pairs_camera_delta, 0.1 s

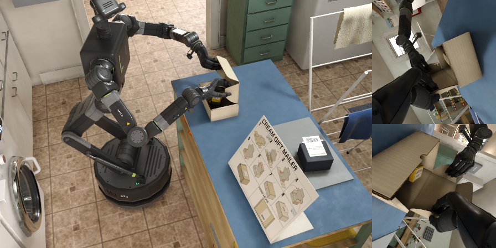R 211 -152 1848, 96 21 18, 3 -73 69, 0, tips 16 42 122, 21 56 124, 4 57 125, -12 58 121, -28 56 109. L 174 -301 1993, 92 38 2, 28 -71 64, 0, tips 15 -37 124, 22 -51 125, 4 -52 124, -12 -53 121, -27 -51 109. Base. Camera 1412, -4 -68 -73

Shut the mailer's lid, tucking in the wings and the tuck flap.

R: position x=-3 y=-5 z=+5 rotation rx=+0.1 ry=+2.0 rz=+2.3 thumb thumb_x=+2 thumb_y=+9 thumb_z=-3 index index_x=+0 index_y=-5 index_z=-2 middle middle_x=+0 middle_y=-3 middle_z=-1 ring ring_x=+0 ring_y=+0 ring_z=+0 little little_x=+0 little_y=+0 little_z=+0 | L: position x=+3 y=+6 z=-6 rotation rx=-0.7 ry=-2.3 rz=-2.3 thumb thumb_x=+1 thumb_y=-12 thumb_z=-4 index index_x=-2 index_y=+8 index_z=-4 middle middle_x=+0 middle_y=+4 middle_z=-2 ring ring_x=+0 ring_y=+1 ring_z=+0 little little_x=+1 little_y=+1 little_z=-1 | base forward=+0 left=+0 turn_left=+0.0
